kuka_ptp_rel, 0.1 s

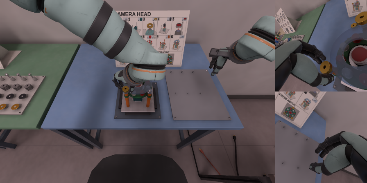R joints 124 90 -113 132 -136 82 -112, 448 -288 203, 0 0 -100, 94 -35 0, 23, tips 13 22 105, 20 57 105, 5 57 105. L joints 135 27 -113 113 -106 95 -53, 397 45 153, -1 0 -100, -57 -83 0, 34, tips 13 -16 104, 19 -62 105, 5 -63 105. Torso joints 252. Base. Head 0 48. Camera 131 -2 509, 58 0 -82, 0 -100 0

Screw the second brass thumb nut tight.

R: PTP_REL {A1 -0.03, A2 0.01, A3 -0.01, A4 -0.04, A5 0.01, A6 -0.05, A7 -0.02}
L: PTP_REL {A1 -0.01, A2 -0.04, A3 0.00, A4 -0.06, A5 0.01, A6 0.01, A7 -0.04}
L: GRIP(27.0)
L: SET_thumb({thumb_x 0.0, thumb_y -2.0, thumb_z 0.0})
L: SET_index({index_x 0.0, index_y 2.0, index_z 0.0})
L: SET_middle({middle_x 0.0, middle_y 2.0, middle_z 0.0})
